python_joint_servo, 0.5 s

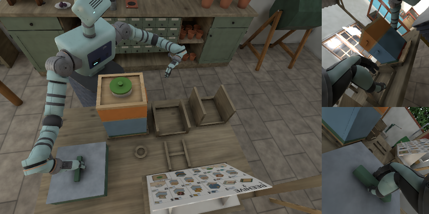R joints 34 47 39 76 113 -136 -10, 491 -534 138, 0 1 -100, 72 69 1, 16, tips 12 25 104, 20 53 105, 4 53 104. L joints 29 59 -4 97 146 -87 -40, 490 257 174, 8 -47 -88, -15 87 -47, 37, tips 12 -14 104, 20 -64 105, 5 -64 105. Torso joints 165. Base. Camera 881 -493 985, -27 50 -82, 81 58 8
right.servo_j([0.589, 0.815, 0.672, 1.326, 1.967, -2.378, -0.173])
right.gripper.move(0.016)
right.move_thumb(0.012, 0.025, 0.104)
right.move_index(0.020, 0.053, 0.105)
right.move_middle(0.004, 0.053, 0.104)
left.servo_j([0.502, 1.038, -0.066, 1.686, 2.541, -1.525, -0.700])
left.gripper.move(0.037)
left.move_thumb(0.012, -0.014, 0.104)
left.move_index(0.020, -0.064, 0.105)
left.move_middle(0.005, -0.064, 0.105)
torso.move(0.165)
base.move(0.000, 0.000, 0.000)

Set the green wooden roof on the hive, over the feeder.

right.servo_j([0.591, 0.818, 0.669, 1.327, 1.969, -2.378, -0.168])
right.gripper.move(0.001)
right.move_thumb(0.015, 0.055, 0.090)
right.move_index(0.018, 0.037, 0.098)
right.move_middle(0.004, 0.038, 0.097)
left.servo_j([0.505, 1.036, -0.069, 1.681, 2.541, -1.527, -0.702])
left.move_thumb(0.013, -0.015, 0.105)
left.move_index(0.020, -0.063, 0.105)
base.move(-0.054, 0.103, -0.163)
